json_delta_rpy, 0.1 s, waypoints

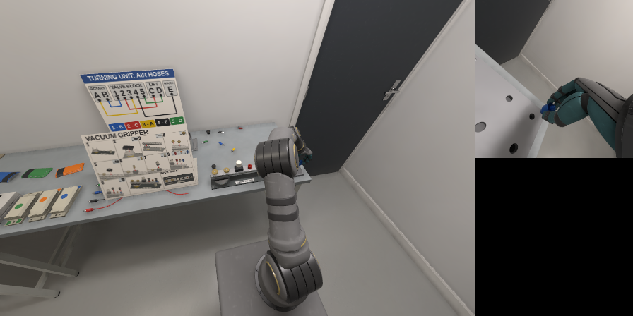R 474 -281 934, 0 -1 -100, -7 -100 0, 13, tips 13 26 104, 18 53 105, 3 51 105. Base. Camera 18 141 1518, 68 -15 -72, -21 -98 0

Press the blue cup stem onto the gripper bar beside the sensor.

{"arm": {"position": {"x": 1.2, "y": 6.1, "z": 61.7}, "rotation": {"roll": 0.1, "pitch": 0.1, "yaw": 0.1}, "grip": 0.00, "thumb": {"thumb_x": 1.0, "thumb_y": 12.0, "thumb_z": -4.0}, "index": {"index_x": -0.9, "index_y": -7.9, "index_z": -2.9}, "middle": {"middle_x": 0.7, "middle_y": -4.3, "middle_z": -1.3}}, "base": {"forward": -0.6, "left": 0.7, "turn_left": 0.0}}
